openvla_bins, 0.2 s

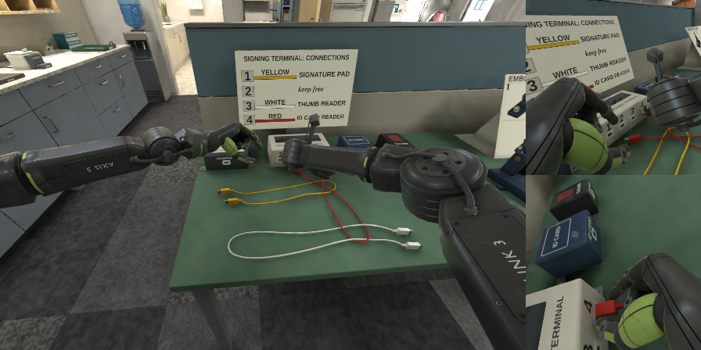R 204 -51 716, 9 -9 99, 94 33 -5, 14, tips 16 26 124, 15 68 125, 7 43 73, -10 41 66, -21 39 59. L -21 -59 548, 72 48 51, -36 88 -31, 16, tips 15 -25 125, 15 -69 126, 7 -44 74, -10 -40 66, -22 -39 60. Base. Head 5 39. Camera 452, 0 -78 -63

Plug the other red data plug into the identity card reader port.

127 126 113 128 128 128 46 127 129 128 129 127 128 128 128 128 128 128 128 128 128 128 133 133 147 109 116 126 42 128 128 128 128 128 128 128 128 128 128 128 128 128 128 128 128 128 128 128 128
